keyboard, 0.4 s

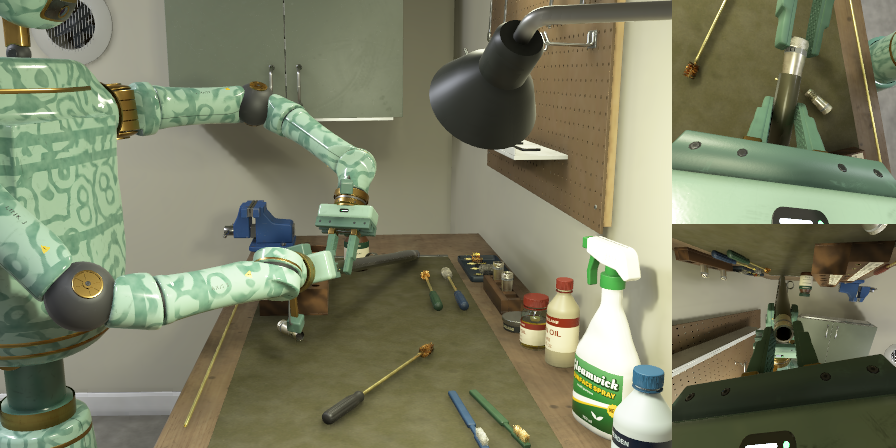R -28 344 1260, 33 22 92, -92 29 26, 23. L -1 359 1332, -19 84 -51, -93 1 37, 28. Base. Camera 1397, 0 20 98, 100 1 0

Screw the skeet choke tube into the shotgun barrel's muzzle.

R> i16 e10 j44 x23 L> x27
